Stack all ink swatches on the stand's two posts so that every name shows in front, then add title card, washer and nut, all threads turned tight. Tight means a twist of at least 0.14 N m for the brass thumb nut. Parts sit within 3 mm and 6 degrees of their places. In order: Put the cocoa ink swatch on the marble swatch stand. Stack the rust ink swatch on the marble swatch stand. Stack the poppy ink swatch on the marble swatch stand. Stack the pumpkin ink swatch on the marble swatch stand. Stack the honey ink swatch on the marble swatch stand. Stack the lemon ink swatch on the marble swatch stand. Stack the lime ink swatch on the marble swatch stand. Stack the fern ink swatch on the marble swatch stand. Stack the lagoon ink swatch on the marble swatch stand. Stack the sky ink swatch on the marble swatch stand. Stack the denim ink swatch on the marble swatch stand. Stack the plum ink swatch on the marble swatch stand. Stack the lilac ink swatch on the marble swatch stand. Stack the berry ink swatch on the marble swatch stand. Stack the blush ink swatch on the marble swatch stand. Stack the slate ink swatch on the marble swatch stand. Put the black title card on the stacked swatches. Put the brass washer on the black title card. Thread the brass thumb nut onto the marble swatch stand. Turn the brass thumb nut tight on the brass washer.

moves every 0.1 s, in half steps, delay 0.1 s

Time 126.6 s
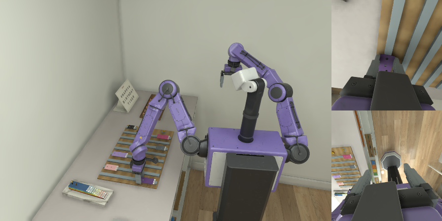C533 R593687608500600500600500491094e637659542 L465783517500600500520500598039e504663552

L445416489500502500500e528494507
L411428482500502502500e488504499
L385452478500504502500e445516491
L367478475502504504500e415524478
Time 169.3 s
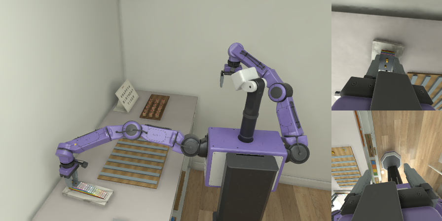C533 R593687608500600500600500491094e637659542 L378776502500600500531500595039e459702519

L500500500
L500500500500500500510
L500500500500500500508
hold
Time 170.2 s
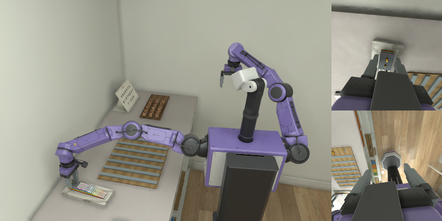C533 R593687608500600500600500491094e637659542 L379775502500600500531500595047e459702519

L538462574500498502500e532436571
L551476606
L562488623
L565498631500498500500
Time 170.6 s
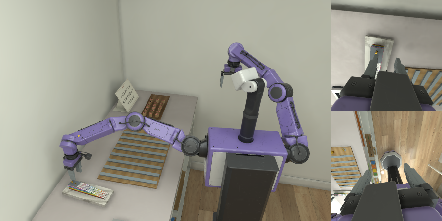C533 R593686607500600500600500491094e637659542 L383769512499600500531500595047e463692528

L567500633
L565500631502496500500
L565498631
L565498631502496502500e561480567
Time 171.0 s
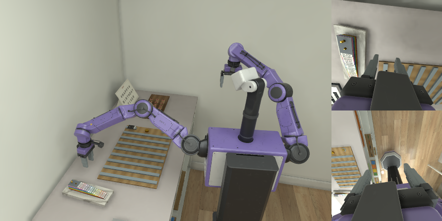C533 R593687608500600500600500491094e637659542 L394769534498600500530500596047e473684542

L565498631500496502500e561488565
L565500631500496502500e561492561
L565500631500496500500e559496553
L565500629502496500500e557500549
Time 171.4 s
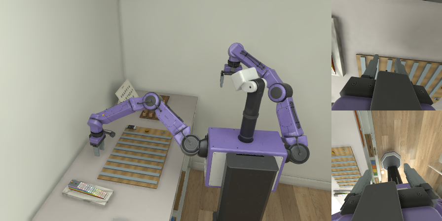C533 R593687608500600500600500491094e637659542 L405768557497600500527501596047e484681553

L563498629502496502500
L563498629502496502500
L563498631502496502500
L565500631502496502500
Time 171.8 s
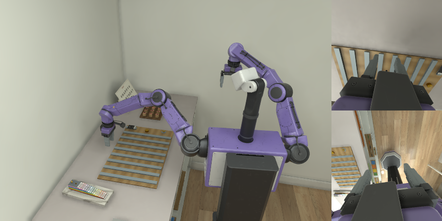C533 R593687608500600500600500491094e637659542 L415768579496600501525500597047e493681562

L563500631e542524536
L563500629500496502500e538532536
L563500629e532536532
L565502631502496502500e523540529
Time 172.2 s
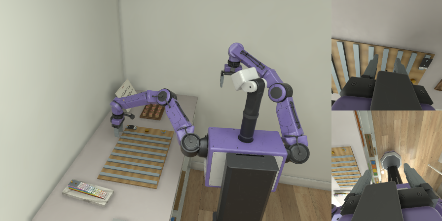C533 R593687608500600500600500491094e637659542 L426768601495600501523500597047e501685568

L565504631e515546525
L563512629e505560524
L560522623500498500500
L549542600500498500500
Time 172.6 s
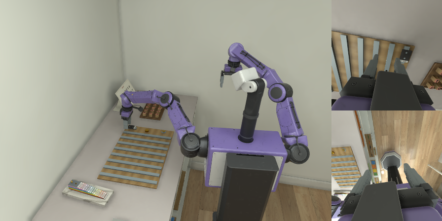C533 R593687608500600500600500491094e637659542 L436769621494600501521500598047e504693573

L534556570
L518554539
L507540516
L500520504
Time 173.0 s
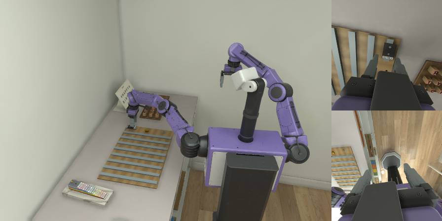C533 R593687608500600500600500491094e637659542 L444777638494600500520501598047e501706574

hold
hold
L500500500
hold
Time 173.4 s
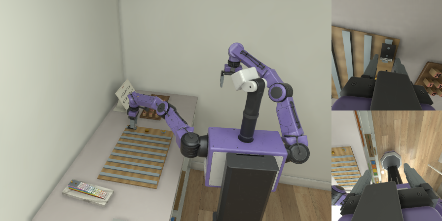C533 R593687608500600500600500491094e637659542 L444780638494600501520500598047e500708574

L500502500
L500510500
L500518500
L500524500
L500522500
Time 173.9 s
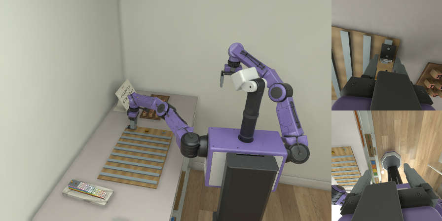C533 R593687608500600500600500491094e637659542 L444781638494600501520500598047e500709574

L500514500
L500506500
hold
hold
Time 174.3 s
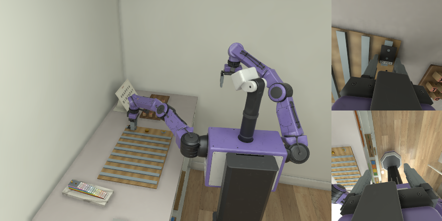C533 R593687608500600500600500491094e637659542 L444784639494600501520500598047e499711574

L500500500500500500487
hold
hold
hold
L502486498
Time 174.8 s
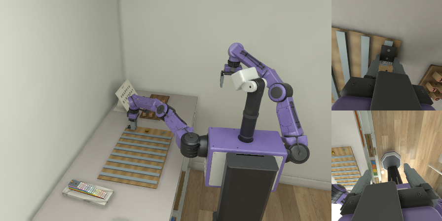C533 R593687608500600500600500491094e637659542 L444784639494600501520500598039e499711574

L500464498500500500494
L495436484
L484414461
L472414427500502500500e532400492
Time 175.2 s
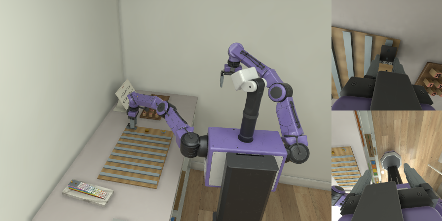C533 R593687608500600500600500491094e637659542 L443778637494600501520500598039e500707574

L459434398e527406487
L450462378e517420481
L443484369498502498500e503436476
L443496365498504498500e491448474
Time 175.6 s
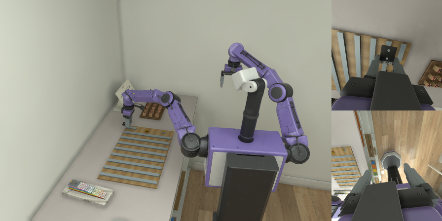C533 R593687607500600500600500491094e637659542 L437767621494600502521499598039e505691572

L443502365e483458473
L443500365498504498500e475464471
L443500365e468470470
L443500365498504498500e462474466
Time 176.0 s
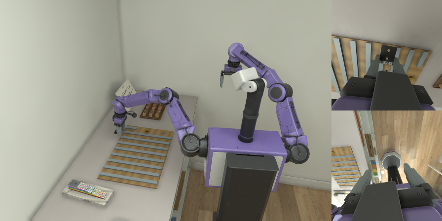C533 R593687608500600500600500491094e637659542 L427767598495600502523500597039e503683568

L445500367498504498500e458480464
L443500367498504496500e454484460
L443500367e450488458
L443500365500504498500e446492457
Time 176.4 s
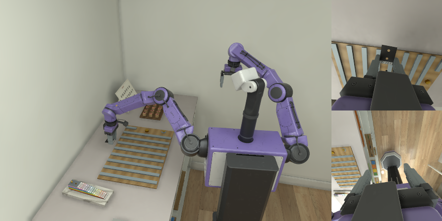C533 R593687608500600500600500491094e637659542 L418767578496600501525500597039e496679561

L445500367500504498500
L445500367498504498500
L445500367498504498500
L443500367498504498500
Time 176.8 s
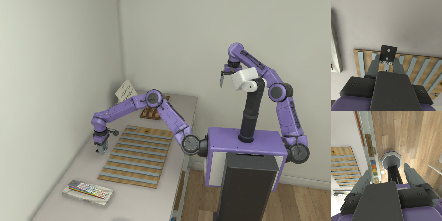C533 R593687608500600500600500491094e637659542 L409767555498600501527499596039e486677553

L443500367e441518441
L443500365498502498500e443526441
L443500367498502498500e443532437
L443500367e444534431
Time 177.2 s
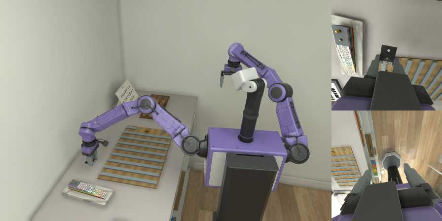C533 R593687608500600500600500491094e637659542 L399767532500600501529500596039e476680543

L443500367500502500500e444540425
L448502374500502500500
L454506390
L468512422498502500500
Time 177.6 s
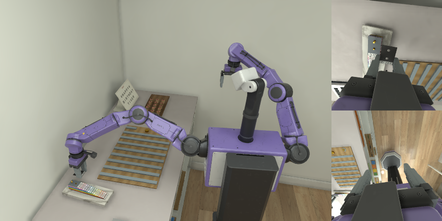C533 R593687607500600500600500491094e637659542 L388767507501600500531499595039e466686530

L482518457
L493518484
hold
hold
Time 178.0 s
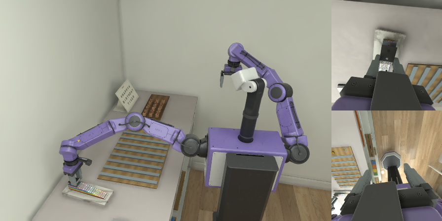C533 R593687607500600500600500491094e637659542 L385770499501600500531500595039e462692523

hold
hold
L498502502
L496506502
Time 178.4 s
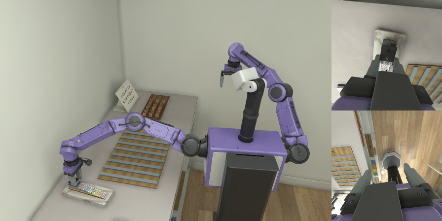C533 R593687607500600500600500491094e637659542 L385770499501600499531500595039e462693524

L494510502
L494510502
L498510500
L498508500
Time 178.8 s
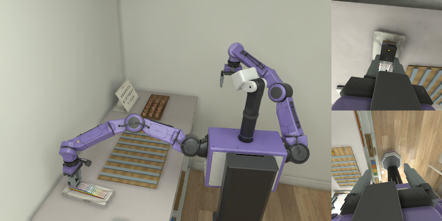C533 R593687608500600500600500491094e637659542 L384772500501600499531500595039e461694523

L500510500
L500510500
L502508500
L504504500
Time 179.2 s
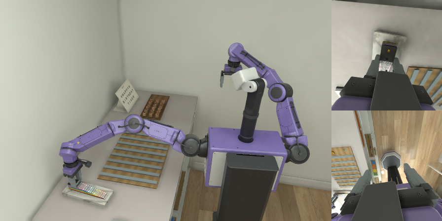C533 R593687608500600500600500491094e637659542 L384773500501600499531500595039e461695523

L506502500
L504502500502500504500
L500504500504500510500
L500506500505500514500
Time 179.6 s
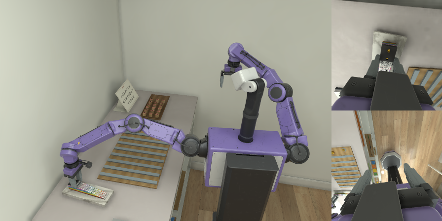C533 R593687608500600500600500491094e637659542 L384774500500600500531500595039e461694523

L500504500503500512500
hold
hold
hold
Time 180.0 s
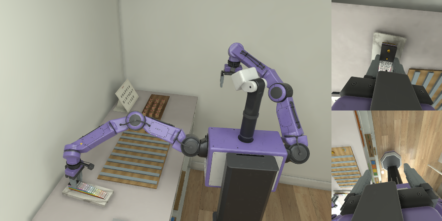C533 R593687608500600500600500491094e637659542 L384775500494600502531500595039e463692525

L500500498500500500510
L500500498500500500507
hold
hold
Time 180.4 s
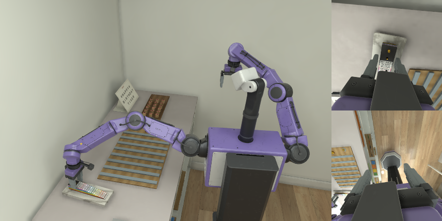C533 R593687608500600500600500491094e637659542 L384775500494600502531500595046e463692525

L500498500
L502486504
L506470510502500500500
L526460531
L551462558500500500484
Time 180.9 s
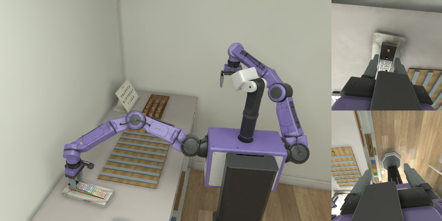C533 R593687608500600500600500491094e637659542 L385773500494600502531500595046e463691525

L574474584e558436573
L587488600e568440581
L591496606500498498500e572448578
L594500607500498496500e574454572
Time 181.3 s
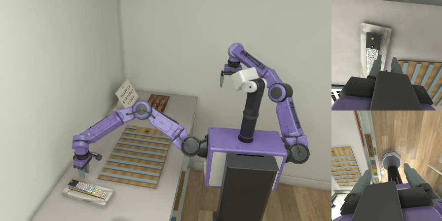C533 R593687607500600500600500491094e637659542 L395768512493600502531500595030e472680535

L594500607e578460568
L594500607e579466562
L594500607500498496500e583472558
L594500607e583476552
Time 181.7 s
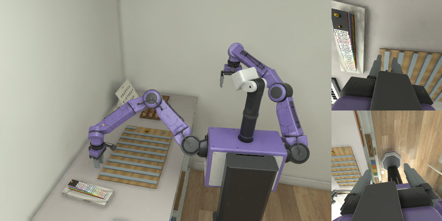C533 R593687607500600500600500491094e637659542 L408768528494600502531500595030e485673548

L594500607e585480548
L594500607e586484544
L594500607500498496500e586488540
L593500605e584492534
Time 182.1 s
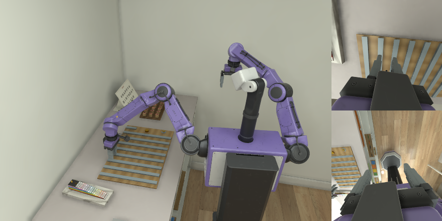C533 R593687608500600500600500491094e637659542 L426768548495600501530500595030e499669556

L593500605500498496500e584496530
L591500606e581500526
L592500608e579502522
L592500608500498496500e575504518
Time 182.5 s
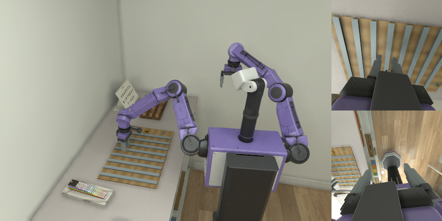C533 R593687608500600500600500491094e637659542 L441768567496600501529500596030e514668562

L591500606e573508514
L591498606e569510513
L591500606500498498500e565512511
L592498608e561514509
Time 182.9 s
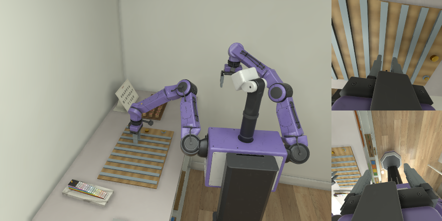C533 R593687608500600500600500491094e637659542 L457768585498600500528500596030e527670565

L593500605502498496500e555518509
L591500606
L591502606
L591504606500500498500
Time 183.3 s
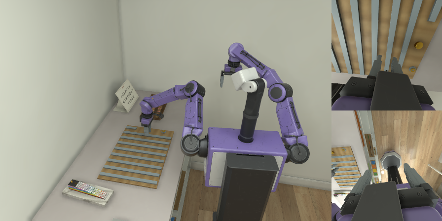C533 R593687608500600500600500491094e637659542 L471768601499600500527500596030e537673567

L591514606
L587526602500498498500e525542521
L572542584
L551556562
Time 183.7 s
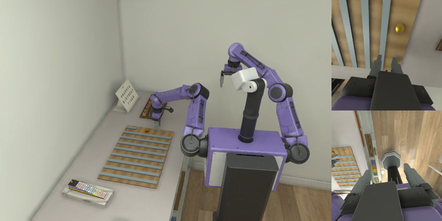C533 R593687607500600500600500491094e637659542 L486770619499600500527500596030e543678569

L530554535
L511542513
L502524504
hold
